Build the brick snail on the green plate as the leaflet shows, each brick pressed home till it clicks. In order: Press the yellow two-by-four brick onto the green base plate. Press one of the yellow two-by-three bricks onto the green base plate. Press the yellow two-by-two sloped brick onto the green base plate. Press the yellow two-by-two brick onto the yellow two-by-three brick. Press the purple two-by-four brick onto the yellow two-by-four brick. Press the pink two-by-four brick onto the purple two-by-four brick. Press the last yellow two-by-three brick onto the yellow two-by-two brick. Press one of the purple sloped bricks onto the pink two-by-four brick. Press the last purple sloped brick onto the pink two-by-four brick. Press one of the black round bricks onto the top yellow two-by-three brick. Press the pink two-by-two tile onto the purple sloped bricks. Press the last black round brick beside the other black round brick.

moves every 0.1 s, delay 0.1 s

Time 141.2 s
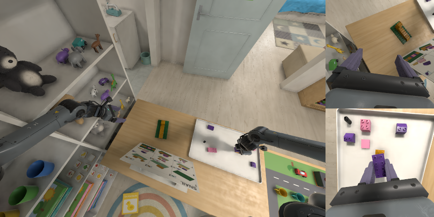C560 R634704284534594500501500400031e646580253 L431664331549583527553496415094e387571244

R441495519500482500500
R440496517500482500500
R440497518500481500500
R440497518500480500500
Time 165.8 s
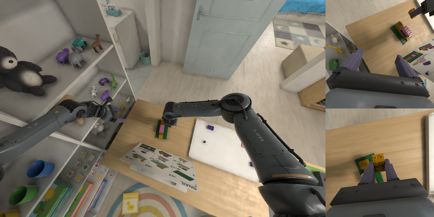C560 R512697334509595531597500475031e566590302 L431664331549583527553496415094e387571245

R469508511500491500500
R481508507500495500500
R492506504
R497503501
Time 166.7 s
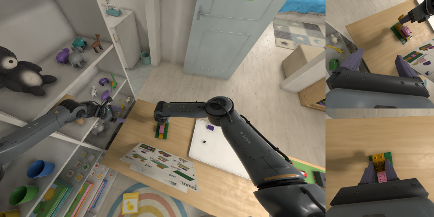C560 R502701338506595532599500483031e557593300 L432665331549583527553496415094e387571245

R500509500
R500509500
R499508499
R500506500
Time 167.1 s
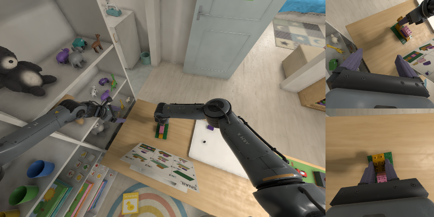C560 R502705338506595532599500483031e556595299 L432665331549583527553496415094e387571245

R500503500
R500502500
hold
hold
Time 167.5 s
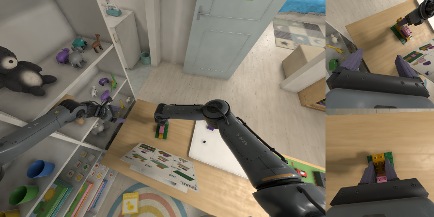C560 R502706338506595532599500483031e555596299 L432665331549583527553496415094e387571245

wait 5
R501501500
R501502500
R500502500
R500502500
R500504500
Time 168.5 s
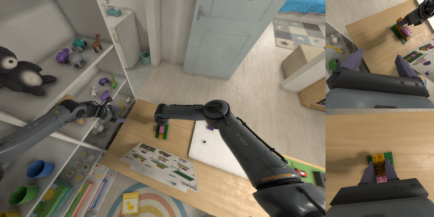C560 R502706338506595532599500483031e555596299 L432665331549583527553496415094e387571245

R500506500
R500508499
R501509499
R501510498
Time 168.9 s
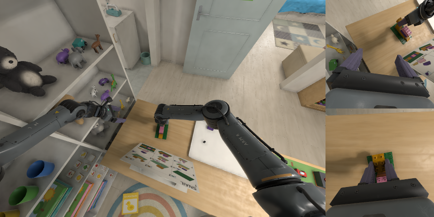C560 R502706338505595532599500483031e555596299 L432665332549583527553497415094e387571244

hold
hold
R501505498
hold
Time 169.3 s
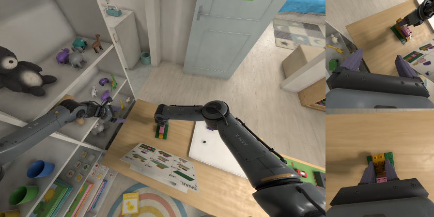C560 R502707338506594532599500483031e555597298 L432665332549583527553497415094e387571244

hold
R500500499500500500500
R501501500500500500510
hold
hold
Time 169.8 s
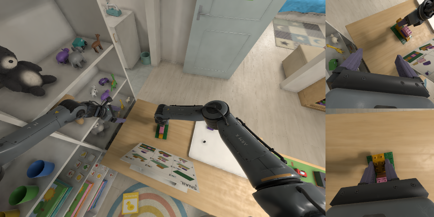C560 R502707338506594532599500483031e555597298 L431664331549583527553496415094e387571245

R500501500
hold
hold
hold
hold
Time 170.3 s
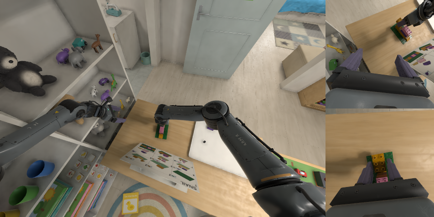C560 R502708338506594532599500483041e555597298 L432664331549583527553496415094e387571245

R500488500500500500504
R504477498500501500500
R521478492500505500500
R539485482500509500500
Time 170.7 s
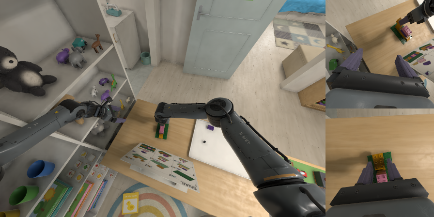C560 R505700336506594532598500480044e561593301 L431664332549583527553497415094e387571245

R552492475499513500500
R556495473499515500500
R558497473500516500500e546496496
R559498472500517500500e545495493
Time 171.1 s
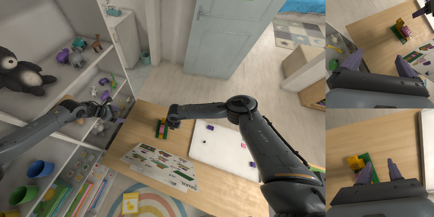C560 R529697325513594530591501460045e582590301 L431664331549583527553496415094e387571244

R559498472500518499500
R559499472500519499500
R559500471499519500500
R559500471499519500500
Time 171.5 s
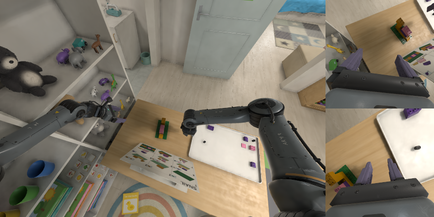C560 R552697314520594526579500438045e597590297 L431665331549583527553497415094e387571245

R558500472500519500500
R558501472500519499500e541492477
R558501471500519499500
R557501472500520500500
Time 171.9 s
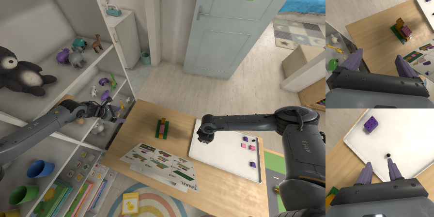C560 R581697301527594518555500416045e621586284 L431665331549583527553496415094e387571244

R559502471499520500500
R558502471499519500500
R557502471500519500500
R557502471500519500500
